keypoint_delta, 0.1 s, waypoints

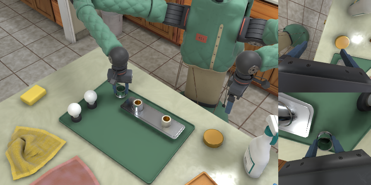R -89 966 971, 0 100 0, -100 0 7, 46. L 391 851 788, 0 100 0, -61 0 -79, 110. Camera 1004, 0 71 70, 100 0 0

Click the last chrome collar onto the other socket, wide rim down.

R519450480486500501518500499 L500499502501500497501502497
